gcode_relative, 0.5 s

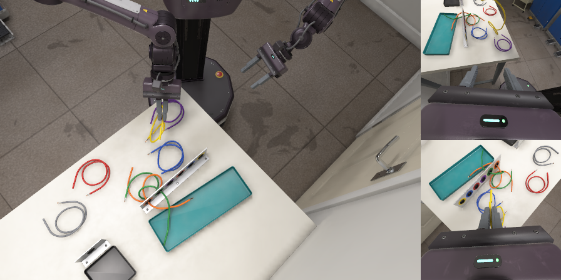R 480 -191 200, 58 -12 -81, -19 -98 0, 5. L 368 124 188, 25 -75 -61, -95 -31 0, 60. Camera 894 -195 1136, -31 14 -94, 17 98 9

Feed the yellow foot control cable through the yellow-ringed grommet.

T1 G91 G1 X-16.3 Y96.3 Z-12.3 A-0.5 B-1.2 C18.2 S0.4
T2 G91 G1 X0.4 Y1.5 Z-0.3
